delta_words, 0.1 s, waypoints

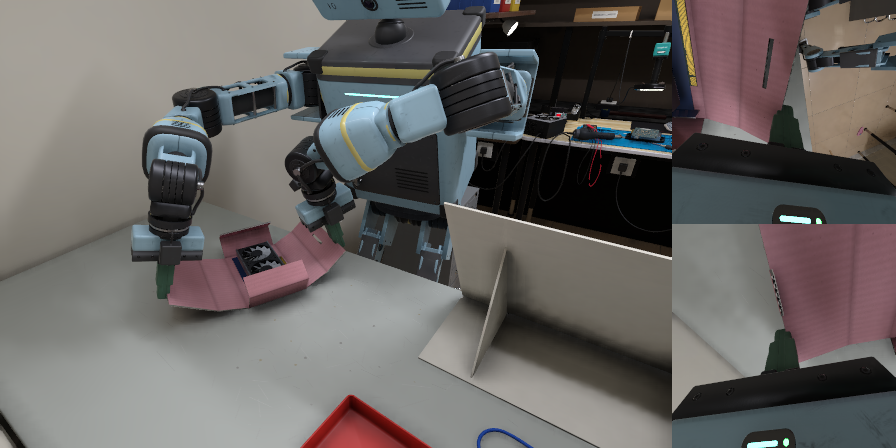R -330 430 560, -27 95 -14, 85 30 44, 0. L -10 440 729, 24 96 13, 85 -28 44, 0. Base. Camera 497, -2 48 88, 100 4 0

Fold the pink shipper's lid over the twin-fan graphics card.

R right 9 down 6 away 2 tipaway 1 tipright 1 L left 13 down 1 near 7 tipnear 1 tipleft 2 open 1 B501500500
